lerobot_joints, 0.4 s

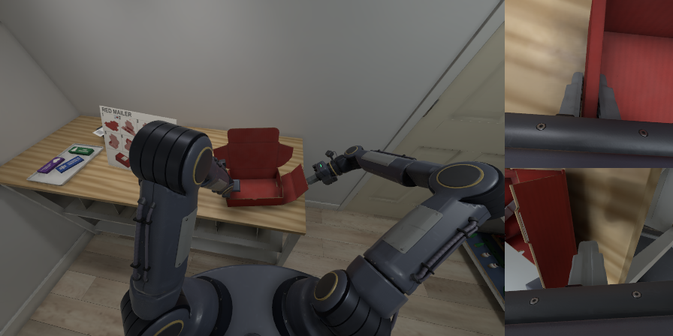R joints 41 43 29 86 5 64 -21, 489 -235 63, -3 71 -70, 3 -70 -71, 0. L joints -46 46 -37 117 -35 4 55, 491 104 20, 47 1 -88, 4 -100 1, 13. Torso joints 457. Base. Head 0 49. Camera 49 -2 668, 66 0 -75, 0 -100 0
{"right_j1.pos": 40.6, "right_j2.pos": 43.0, "right_j3.pos": 29.0, "right_j4.pos": 86.0, "right_j5.pos": 4.7, "right_j6.pos": 64.4, "right_j7.pos": -21.3, "right_grip.pos": 0, "left_j1.pos": -46.0, "left_j2.pos": 46.4, "left_j3.pos": -37.3, "left_j4.pos": 117.0, "left_j5.pos": -34.7, "left_j6.pos": 3.5, "left_j7.pos": 54.7, "left_grip.pos": 12, "t1.pos": 456.8, "forward.pos": 0.0, "left.pos": 0.0, "turn_left.pos": 0.0, "pan.pos": -0.1, "tilt.pos": 48.6}

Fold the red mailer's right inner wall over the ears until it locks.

{"right_j1.pos": 40.7, "right_j2.pos": 42.9, "right_j3.pos": 29.1, "right_j4.pos": 86.1, "right_j5.pos": 4.8, "right_j6.pos": 64.4, "right_j7.pos": -21.3, "right_grip.pos": 2, "left_j1.pos": -50.0, "left_j2.pos": 48.6, "left_j3.pos": -41.8, "left_j4.pos": 118.5, "left_j5.pos": -33.0, "left_j6.pos": -0.3, "left_j7.pos": 55.1, "left_grip.pos": 9, "t1.pos": 456.4, "forward.pos": 0.0, "left.pos": 0.1, "turn_left.pos": 0.0, "pan.pos": -0.1, "tilt.pos": 48.6}
